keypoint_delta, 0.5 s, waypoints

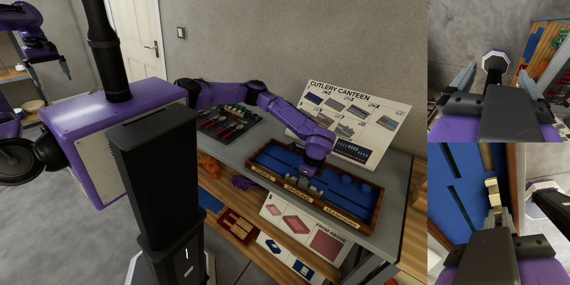R 357 590 531, 4 100 3, -66 5 -75, 17. L -619 304 788, 0 100 0, 67 0 74, 94. Base. Camera 1486, 2 60 80, 100 -3 0

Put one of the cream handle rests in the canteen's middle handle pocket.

R507503502480502482502499507 L500500500 B500500500
